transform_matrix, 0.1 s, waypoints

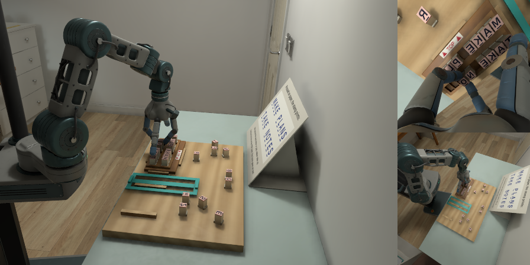R 441 121 77, 0 0 -100, -97 24 0, 16, tips 0 -17 157, 120 0 142, 0 18 157, -120 0 142. Base. Camera 427 -978 635, 13 89 -43, 99 -12 3
matrix: -0.241 -0.971 0.000 0.441 -0.971 0.241 -0.003 0.121 0.003 -0.001 -1.000 0.077; gripper: 0.016; thumb: 0.000 -0.017 0.157; index: 0.120 0.000 0.142; middle: 0.000 0.018 0.157; ring: -0.120 0.000 0.142
base: 0.000 0.000 0.000

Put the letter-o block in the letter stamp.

matrix: -0.249 -0.968 -0.004 0.441 -0.968 0.249 -0.001 0.121 0.002 0.003 -1.000 0.074; gripper: 0.013; thumb: 0.000 -0.016 0.157; middle: 0.000 0.016 0.156
base: 0.000 0.000 -0.001
